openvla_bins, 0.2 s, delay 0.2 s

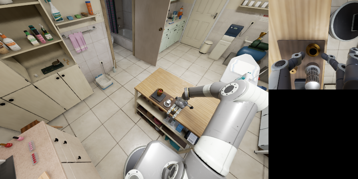R 444 199 955, -1 62 78, -73 53 -43, 52, tips 0 -38 176, 30 119 162, 0 37 178, -30 125 157. Base. Camera 942, 0 -62 -78

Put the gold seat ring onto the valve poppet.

128 133 134 128 128 128 86 128 128 128 128 128 128 128 128 128 128 128 128 128 128 128
